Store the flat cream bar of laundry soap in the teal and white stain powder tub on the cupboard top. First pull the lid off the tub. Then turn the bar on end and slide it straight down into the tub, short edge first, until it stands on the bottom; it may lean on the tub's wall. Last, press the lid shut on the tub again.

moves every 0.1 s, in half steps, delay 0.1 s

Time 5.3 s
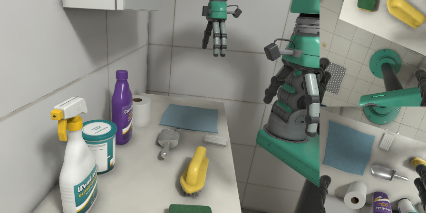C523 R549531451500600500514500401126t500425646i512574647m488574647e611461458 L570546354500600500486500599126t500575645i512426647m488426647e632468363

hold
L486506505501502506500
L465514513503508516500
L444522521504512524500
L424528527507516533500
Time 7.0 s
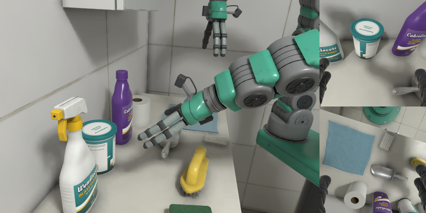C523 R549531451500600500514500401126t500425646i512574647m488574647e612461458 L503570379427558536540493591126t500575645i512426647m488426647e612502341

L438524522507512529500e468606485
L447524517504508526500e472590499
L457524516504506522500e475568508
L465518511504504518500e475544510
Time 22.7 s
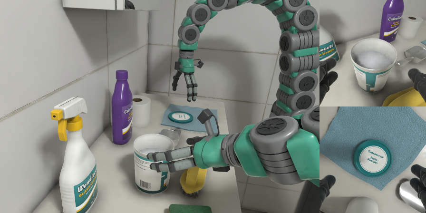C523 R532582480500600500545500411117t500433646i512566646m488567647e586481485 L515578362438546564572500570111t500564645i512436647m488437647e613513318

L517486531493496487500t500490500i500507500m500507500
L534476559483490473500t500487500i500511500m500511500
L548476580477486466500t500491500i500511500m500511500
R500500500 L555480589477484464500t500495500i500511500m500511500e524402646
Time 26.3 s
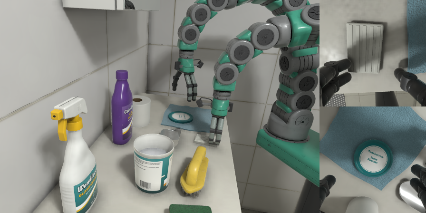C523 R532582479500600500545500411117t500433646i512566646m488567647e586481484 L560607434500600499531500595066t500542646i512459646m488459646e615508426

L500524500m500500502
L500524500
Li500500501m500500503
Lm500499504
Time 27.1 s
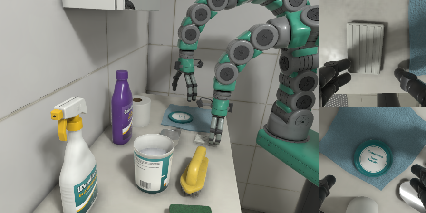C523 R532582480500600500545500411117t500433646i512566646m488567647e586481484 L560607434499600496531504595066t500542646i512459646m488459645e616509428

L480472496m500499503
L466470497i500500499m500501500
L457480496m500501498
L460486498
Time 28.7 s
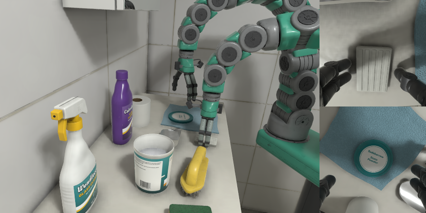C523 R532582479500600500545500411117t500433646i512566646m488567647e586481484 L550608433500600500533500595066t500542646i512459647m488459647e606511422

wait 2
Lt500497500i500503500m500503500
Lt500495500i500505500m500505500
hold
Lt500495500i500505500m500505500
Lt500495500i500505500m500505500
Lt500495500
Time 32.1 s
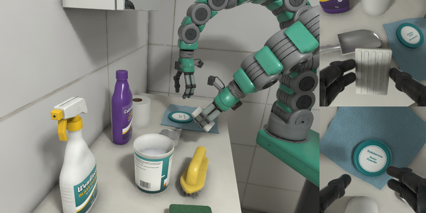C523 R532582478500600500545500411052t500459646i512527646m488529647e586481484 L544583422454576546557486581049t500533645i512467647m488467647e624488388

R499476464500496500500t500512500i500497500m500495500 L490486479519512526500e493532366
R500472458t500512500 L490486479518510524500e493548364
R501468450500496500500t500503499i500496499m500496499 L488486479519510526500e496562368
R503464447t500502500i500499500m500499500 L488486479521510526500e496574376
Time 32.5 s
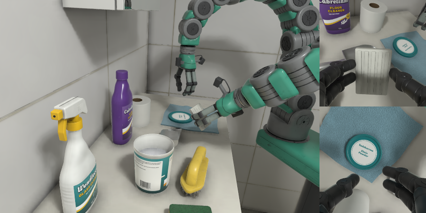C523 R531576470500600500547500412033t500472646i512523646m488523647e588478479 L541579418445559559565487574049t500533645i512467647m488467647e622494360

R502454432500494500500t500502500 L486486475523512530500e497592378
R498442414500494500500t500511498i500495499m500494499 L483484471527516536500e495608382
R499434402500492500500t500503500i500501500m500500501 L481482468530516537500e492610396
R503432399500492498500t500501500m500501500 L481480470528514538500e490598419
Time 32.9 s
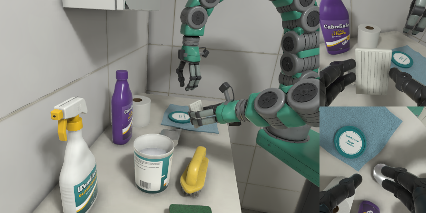C523 R532566455500600500551500414025t500478645i512520646m488520646e590474470 L538576413441535573575490566049t500533645i512467647m488467647e621513335

R500436396500494500500t500498501i500503501 L483484473525512532500
R500446392500494498500 L488486479523512528500
R498464392 L490488483518510524500e474538478
R500484398498496498500 L491494487514508519500e473526488
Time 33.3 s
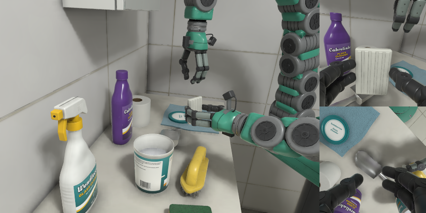C523 R532553433500600501555501416028t500477646i512522647m488522646e591471456 L535572408442509581581497558049t500533645i512467647m488467647e619529322

R500496410498498500500 L493494491509504511500e481516494
R501506422 L498498496505502506500e492510497
R500510436
R499508450
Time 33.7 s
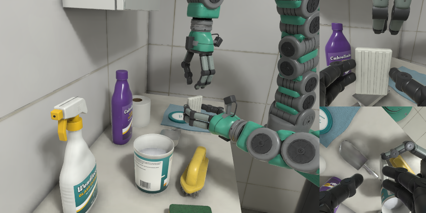C523 R532552415500600501556501417028t500477646i512522647m488522646e588473443 L534570407444501583583500556049t500533645i512467647m488467647e615533320

R499504470 L500500500502500500500
R501500488
R500500498
R500500500
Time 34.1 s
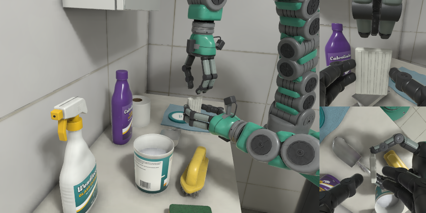C523 R532553409500600500556500417028t500477646i512522647m488522646e587474438 L534570407444500583583500556049t500533645i512467647m488467647e615533320

Rt500501500i500499500m500499500
R500514500
R500532500t500508498i500494499m500494499
R500540500t500503500i500497500m500497500
R500534500t500505498i500496499m500496499
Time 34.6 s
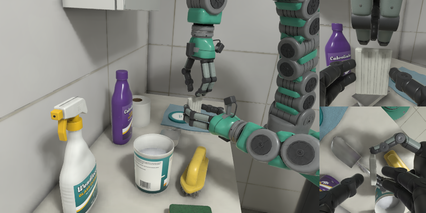C523 R532556409500600500556500417025t500478645i512521647m488521646e587475438 L534570407444500583583500556049t500533645i512467647m488467647e615533320

R500522500t500499501i500500501m500501501
Rt500502500i500498500m500498500
Rt500507498i500494498m500495498
Rt500499500i500499500m500499500
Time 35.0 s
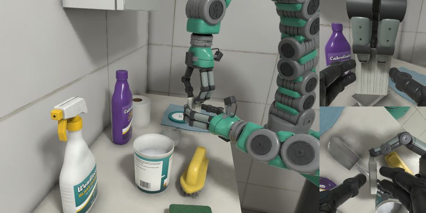C523 R532561409500600500556500417019t500482645i512518646m488519646e586477438 L534570407444500583583500556049t500533645i512467647m488467647e615533320

Rt500499501
Rt500501501i500498501m500498501
Rt500503501m500497501
Rt500504500i500495500m500496500
Rt500504500i500495500m500496500
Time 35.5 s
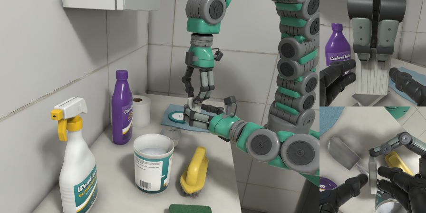C523 R532561409500600500556500417013t500485645i512515646m488515646e587476438 L534570407444500583583500556049t500533645i512467647m488467647e615533320

Rt500504500i500495500m500495500
Rt500499500i500501500
Rt500501499i500498499m500499499
Rt500507497i500494498m500496498
Rt500514494i500489496m500492496
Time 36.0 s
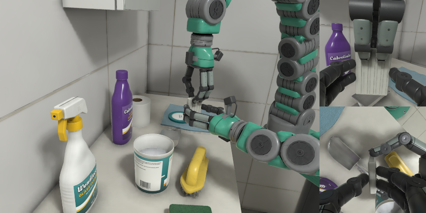C523 R532561409500600500556500417009t500486646i512513647m488512647e587476438 L534570407444500583583500556049t500533645i512467647m488467647e615533320

Rt500516493i500488495m500490496
Rm500490496
Rt500514494i500488495m500489496
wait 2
Lt500493499i500506499m500506499
L500500498t500498500i500501500m500501500
L502500498498500500500t500501500i500499500m500499500
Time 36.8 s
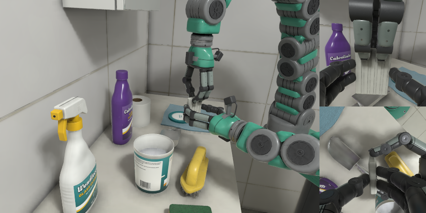C523 R532561409500600500556500417006t500488645i512511647m488511646e587476438 L534570407444500583583500556049t500533645i512467647m488467647e615533320

L504500496498500498500t500501500i500498500m500498500
L509500487496498496500t500502500i500498500m500498500
L516498476493496495500t500502500i500497500m500497500
L523498466489494491500t500507500i500494500m500494500
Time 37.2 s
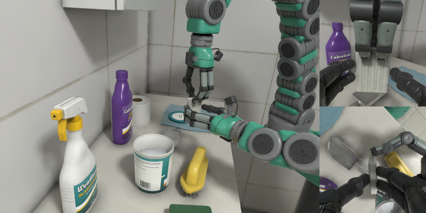C523 R532561409500600500556500417006t500488645i512511647m488511646e586476438 L535571406444502583583500556053t500535646i512465647m488465647e616532320

L526498457487492489500t500512500i500489500m500489500
L523500446485492487500t500516500i500484500m500484500
L516502438483492488500t500518500i500482500m500482500
L498508432485492487500t500520500i500481500m500481500
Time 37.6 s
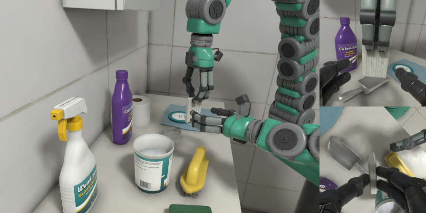C523 R532561409500600500556500417006t500488645i512511647m488511646e586476438 L539570398440511579580499561068t500543646i512458647m488458647e626524316

L479512430487494489500t500519500i500483500m500481500
L466516433489494491500t500515500i500486500m500485500
L458516436491494495500i500491499m500491499
L456516438493494495500
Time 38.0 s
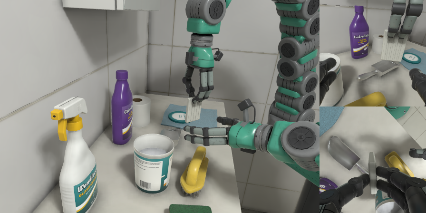C523 R532561409500600500556500417006t500488645i512511647m488511646e587476438 L536573382437525574576499565119t500569646i512434647m488432647e626515317

L459518444493496495500
L461514449496496496500i500499500e468496501
L465512453496496496500
L470512457496496496500
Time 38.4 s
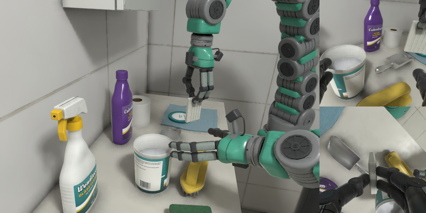C523 R532561409500600500556500417006t500488645i512511647m488511646e587476438 L528576370437530571575499567126t500572646i512429646m488429646e619513317

L472510460496496498500
L475510466496496498500
L479508472496496498500
L482506476
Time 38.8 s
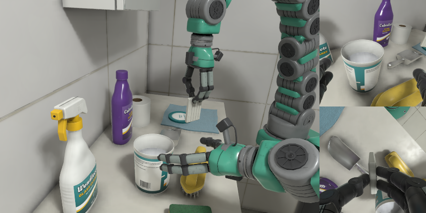C523 R532561409500600500556500417006t500488645i512511647m488511646e587476438 L522579362436534569573499568126t500572646i512429647m488429646e614513316

L486504479498498498500
L491502489
hold
hold
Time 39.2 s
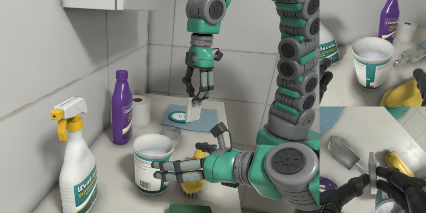C523 R532561409500600500556500417006t500488645i512511647m488511646e587476438 L519580358436536568573500569126t500572646i512429647m488429646e612514315

hold
hold
L485516515t500498499i500503500m500503500
L467530533t500496499i500505500m500505500
L454542548t500496500i500505500m500505500
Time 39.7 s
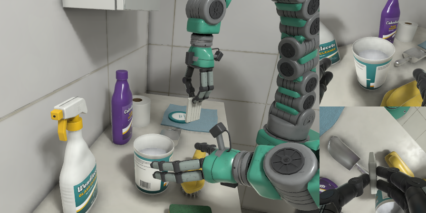C523 R532561409500600500556500417006t500488645i512511647m488511646e587476438 L518581359436536568572500569125t500572646i512429647m488430646e611515316

L451546553500498500500i500499500m500501500
L453546551t500496501i500502501m500503501
L458540546t500499500i500501500m500501500
L467534535t500499500m500502500
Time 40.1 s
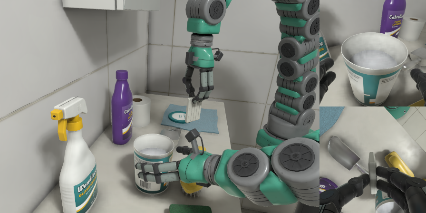C523 R532561409500600500556500417006t500488645i512511647m488511646e587476438 L508590369436536568573499569118t500568646i512432647m488434647e600523322

L474528527t500495501i500505501m500505501
L485514513t500499500i500499500m500501500
L494504505t500496501i500503501m500503501
Lt500502499i500499499m500497499
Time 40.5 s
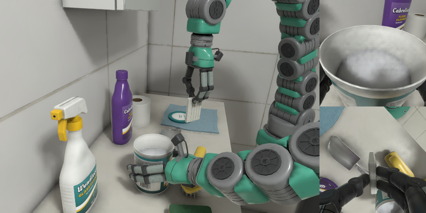C523 R532561409500600500556500417006t500488645i512511647m488511646e587476438 L502596375436536568572499569110t500564647i512436648m488438647e594528326

hold
R498500498t500516493i500486494m500487494 Lt500500499i500500499m500500499
R487498485500496502500t500518491i500484493m500485493 Lt500495500i500504500m500504500
R473494470500492502500t500519491m500484493 Lm500505500
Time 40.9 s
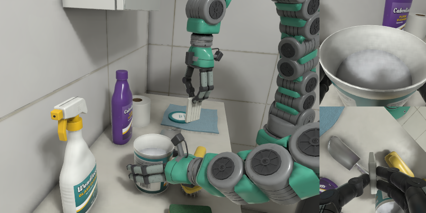C523 R532561409500600500556500417006t500488645i512511647m488511646e586477438 L502596375435536567572500569112t500565646i512436647m488436647e594528326

R462492457500490502500t500519490i500483492 Lt500496500i500505500m500505500
R455492448500488504500 Lt500498500i500504500m500505500
R448494441499486506500 Li500504500m500505500
R448492439499486506500 Lt500498500i500504500m500505500
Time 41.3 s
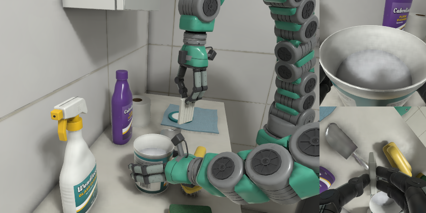C523 R525559401499600500561501421005t500489645i512511646m488511646e580480431 L502596375435536567572500569101t500560646i512441647m488442647e594528326

R446496439499488506500 Lt500498500i500504500m500505500
R446496439497490508500 Lt500497500i500504500m500505500
R451502444495494511500 Lt500497500i500504500m500501500
R455502448495496511500 Lt500501500i500505500
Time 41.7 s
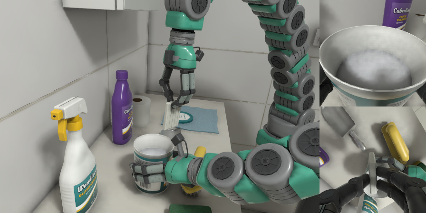C523 R513558388495600499568503427005t500489645i512511646m488511646e570487422 L502596375435536567572500569095t500558646i512445647m488446646e594528326

R462502455495498509500
R466506461495498509500 Lt500496500i500502500m500504500
R471502469495500509500 Lt500485501i500508501m500511501
R478504476495500507500 Lt500476499i500515500m500517500
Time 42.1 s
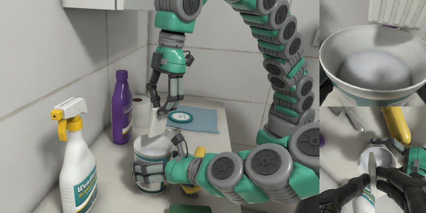C523 R506558380490599497569505428005t500489645i512511646m488511646e565493417 L502596375435536567572500569095t500559646i512448647m488446646e594528326

R489504487 Lt500475499i500518500m500519500
Lt500475498i500519499m500521499
R500500500 Lt500477499i500520499
Lm500521499
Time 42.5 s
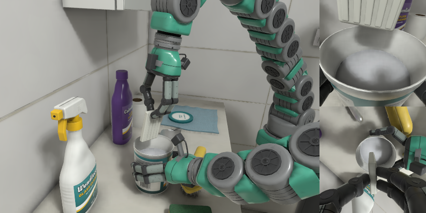C523 R502559375486599494569505428005t500489645i512511646m488511646e563495415 L502596375435536567572500569087t500553646i512449647m488448646e594528326

R500504500
R500518498502500496500
R500536498505500491500
R500548498505500489500
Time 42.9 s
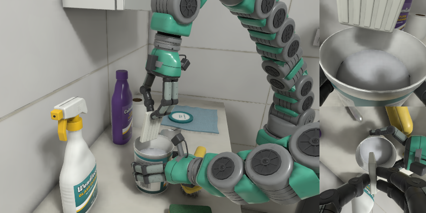C523 R502560375487599494569505428005t500489645i512511646m488511646e563495415 L502596375435536567572500569087t500553646i512450647m488448646e594528326

R500548496505500491500
R500550496505500491500
R500552498503500492500
R500554500501500492500
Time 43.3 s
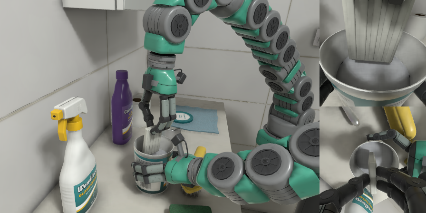C523 R502570374494600498569503428005t500489645i512511646m488511646e558502412 L502596375435536567572500569087t500553646i512450647m488448646e594528326

R500552500502500496500
R500550498502500496500
R502546500
R500538500500500498500
